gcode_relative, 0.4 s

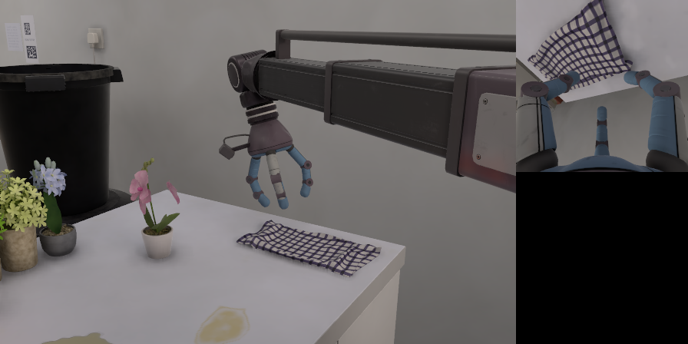R 819 144 1048, -21 -22 -95, 95 -27 -15, 73, tips 0 -45 146, 39 22 146, -38 22 146. Camera -77 369 1367, 94 -18 -28, -19 -98 0

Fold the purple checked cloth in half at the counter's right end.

G91 G1 X0.9 Y-0.3 Z-21.2 A-0.4 B0.3 C0.0 S73.5
